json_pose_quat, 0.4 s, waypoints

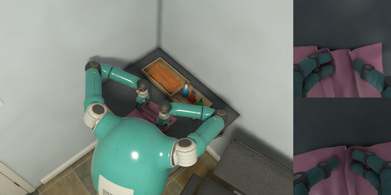R 308 -37 16, -1 1 -100, -88 47 2, 20, tips 0 -14 142, 12 24 145, -12 23 145. L 395 138 16, -1 0 -100, 89 -46 -1, 35, tips 0 28 144, 12 -26 145, -12 -23 145. Base. Camera -445 -296 1550, 50 24 -83, 41 -91 -2
{"right": {"position": [0.308, -0.037, 0.016], "rotation": [0.003, 0.517, -0.856, -0.008], "gripper": 0.020, "thumb": [0.000, -0.014, 0.142], "index": [0.012, 0.024, 0.145], "middle": [-0.012, 0.023, 0.145]}, "left": {"position": [0.395, 0.138, 0.016], "rotation": [0.006, -0.855, -0.519, 0.005], "gripper": 0.035, "thumb": [0.000, 0.028, 0.144], "index": [0.012, -0.026, 0.145], "middle": [-0.012, -0.023, 0.145]}, "base": [0.000, 0.000, 0.000]}

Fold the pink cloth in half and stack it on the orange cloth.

{"right": {"position": [0.309, -0.038, 0.020], "rotation": [0.005, 0.517, -0.856, -0.009], "gripper": 0.029, "thumb": [0.000, -0.022, 0.145], "index": [0.012, 0.026, 0.146], "middle": [-0.012, 0.027, 0.146]}, "left": {"position": [0.395, 0.138, 0.021], "rotation": [0.012, -0.855, -0.519, 0.007], "gripper": 0.046, "thumb": [0.000, 0.036, 0.146], "index": [0.012, -0.033, 0.147], "middle": [-0.012, -0.031, 0.147]}}
